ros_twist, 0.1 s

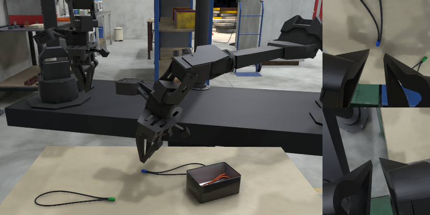R 309 -237 148, 3 -1 -100, 97 23 2, 13. L 438 -49 44, -3 -39 -92, 99 -16 4, 24. Camera 996 109 355, -92 -20 -33, -22 98 0

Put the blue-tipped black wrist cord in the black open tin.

right_twist: {linear: {x: 0.000, y: 0.000, z: 0.000}, angular: {x: 0.00, y: 0.00, z: 0.00}}
right_gripper: {position: 0.013}
left_twist: {linear: {x: 0.000, y: 0.000, z: 0.000}, angular: {x: 0.00, y: 0.00, z: 0.00}}
left_gripper: {position: 0.021}
